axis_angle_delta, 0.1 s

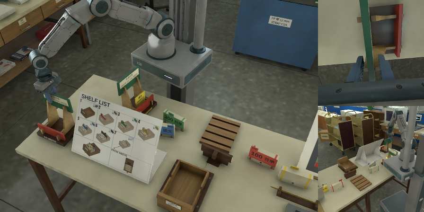R 642 -215 948, 0 2 -100, 98 19 0, 28. Base. Camera 1182 871 1930, -57 -45 -69, -61 79 -2

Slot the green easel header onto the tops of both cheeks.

position: 0.0 0.0 0.8; rotation: 0.89 -0.45 0.06 0.1
base: 0.0 0.0 0.0
